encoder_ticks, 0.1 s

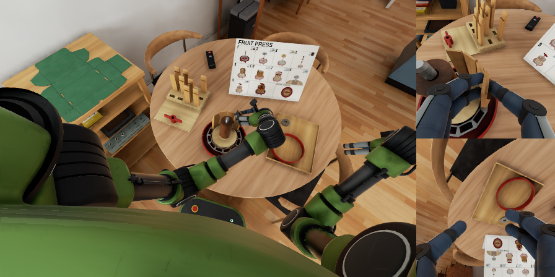R joints 30 7 125 -12 -90 -139, 491 -440 1000, 30 12 -95, -38 93 0, 55, tips 0 -36 145, 12 36 147, -12 35 147. L joints -45 13 96 133 73 -8, 549 5 945, 38 65 -65, 85 -53 -4, 3, tips 0 10 144, 12 -9 146, -12 -10 146. Torso joints 635. Base. Camera 92 16 1619, 41 12 -90, 29 -96 0
2386,2130,3471,1916,1024,462,55,0,-36,145,12,36,147,-12,35,147,1534,2194,3139,3556,2882,1960,3,0,10,144,12,-9,146,-12,-10,146,635,0,0,2048

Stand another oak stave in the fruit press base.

2386,2130,3471,1916,1024,462,55,0,-37,145,12,36,147,-12,35,147,1535,2195,3125,3548,2880,1976,0,0,-1,139,12,2,141,-12,1,141,635,0,0,2048
